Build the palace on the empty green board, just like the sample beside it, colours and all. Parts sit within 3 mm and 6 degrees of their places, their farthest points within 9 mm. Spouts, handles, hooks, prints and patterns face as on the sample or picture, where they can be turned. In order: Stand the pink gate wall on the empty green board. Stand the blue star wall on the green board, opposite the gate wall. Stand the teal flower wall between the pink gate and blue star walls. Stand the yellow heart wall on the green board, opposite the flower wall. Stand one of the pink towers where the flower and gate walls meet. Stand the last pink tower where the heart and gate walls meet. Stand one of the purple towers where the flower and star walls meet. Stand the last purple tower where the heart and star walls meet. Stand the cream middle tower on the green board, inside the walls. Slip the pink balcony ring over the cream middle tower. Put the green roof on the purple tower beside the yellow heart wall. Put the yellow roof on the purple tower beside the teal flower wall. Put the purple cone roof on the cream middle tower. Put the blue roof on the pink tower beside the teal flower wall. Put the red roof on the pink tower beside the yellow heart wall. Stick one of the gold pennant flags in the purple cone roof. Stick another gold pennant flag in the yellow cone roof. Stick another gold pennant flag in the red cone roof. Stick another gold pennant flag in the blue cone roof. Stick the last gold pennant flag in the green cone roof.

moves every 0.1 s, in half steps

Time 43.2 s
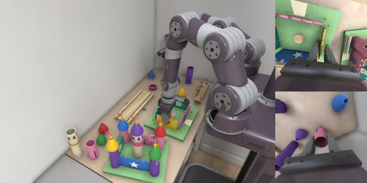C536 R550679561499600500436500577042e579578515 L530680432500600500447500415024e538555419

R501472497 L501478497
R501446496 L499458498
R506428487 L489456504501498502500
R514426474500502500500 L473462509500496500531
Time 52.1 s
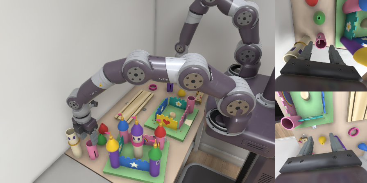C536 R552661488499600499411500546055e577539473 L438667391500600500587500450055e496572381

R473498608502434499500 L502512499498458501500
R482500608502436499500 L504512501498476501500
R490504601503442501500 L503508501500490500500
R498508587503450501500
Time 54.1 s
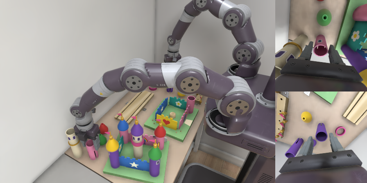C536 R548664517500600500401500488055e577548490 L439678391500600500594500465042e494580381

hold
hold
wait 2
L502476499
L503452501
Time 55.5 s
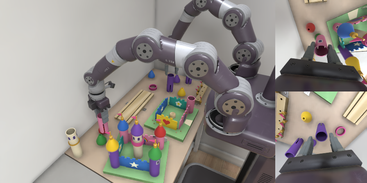C536 R548664517500600500401500488055e577548490 L453657416499600499563500423042e505560393

L567490581501564497500
L572490575502568499500
L578490569502570499500
L584490560499572498500
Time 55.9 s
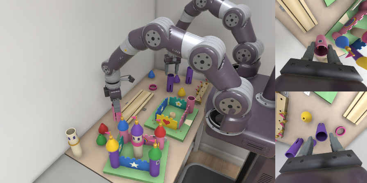C536 R548664517500600500401500488055e577548490 L469655431499600500517500402042e514554401

L588490548499572498500
L589488539501572497500
L592490528501572497500
L595490518501572497500
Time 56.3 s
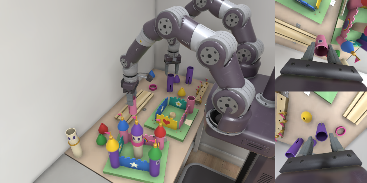C536 R548664517500600500401500488055e577548490 L488653439499600500464500407042e525547406

L600490508499572498500
L603490499499572498500
L604490488501570497500
L602492478501570497500
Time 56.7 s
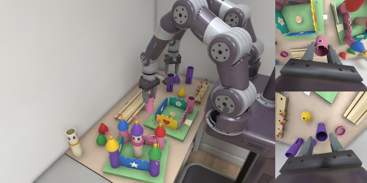C536 R548664518500600500401500488055e577548490 L510651438499600500421500438042e537539406

L602494470499568498500
L602496463499564498500
L599502456499560498500
L594506453499556498500
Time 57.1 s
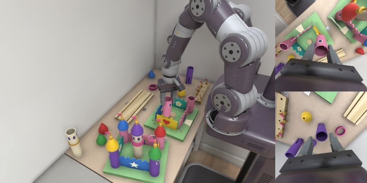C536 R548664518500600500401500488055e577548490 L532651430499600500402499481042e549533401

L584514455499548498500
L568520458499540498500
L545524470499526498500
L523524486499512498500
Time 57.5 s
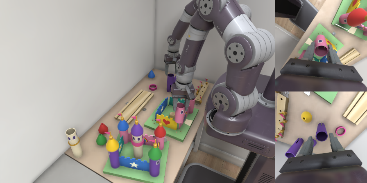C536 R548664517500600500401500488055e576548490 L544655423499600500400499506042e555533400

L510516492499504498500
L503504497
R501498497
hold
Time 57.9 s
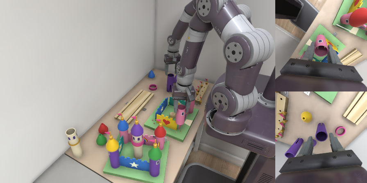C536 R548664518500600500401500488055e576548490 L545657422500600500400500507042e555534401

hold
hold
L499500498
L499500496
L501500496
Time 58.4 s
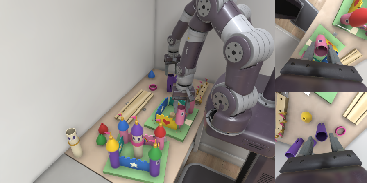C536 R548664518500600500401500488055e576548490 L544657422500600500400500507042e554534401

hold
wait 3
L500500500
L501504502
L500508500
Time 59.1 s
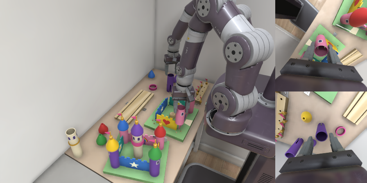C536 R548664517500600500401500488055e576548490 L544657423500600500400500507042e554534402

L501510497500502500500
L501510497
L502508499
L501508497
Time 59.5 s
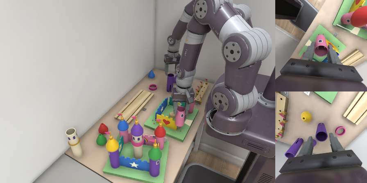C536 R548664518500600500401500488055e576548490 L544660423500600500400500508042e553536404

L501510497
L499510498
L499510498
L501510497
